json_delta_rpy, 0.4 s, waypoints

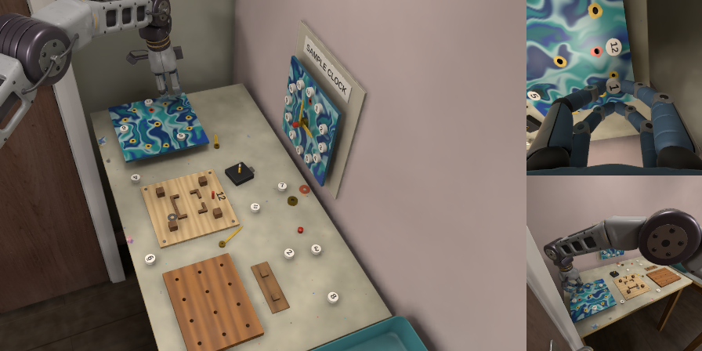R 888 507 879, 14 -3 -99, 22 98 0, 17, tips 18 -17 145, 18 16 145, -18 6 146, -18 -5 146. Base. Camera 630 -572 1723, 32 60 -73, 91 -40 7

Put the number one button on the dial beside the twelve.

{"arm": {"position": {"x": -1.3, "y": -0.1, "z": -2.1}, "rotation": {"roll": 0.1, "pitch": 0.0, "yaw": 0.2}, "grip": 0.01, "thumb": {"thumb_x": 0.0, "thumb_y": 9.4, "thumb_z": -3.6}, "index": {"index_x": 0.0, "index_y": -14.2, "index_z": -5.5}, "middle": {"middle_x": 0.0, "middle_y": -16.0, "middle_z": -8.2}, "ring": {"ring_x": 0.0, "ring_y": 15.9, "ring_z": -8.3}}, "base": {"forward": 0.0, "left": -0.2, "turn_left": 0.0}}
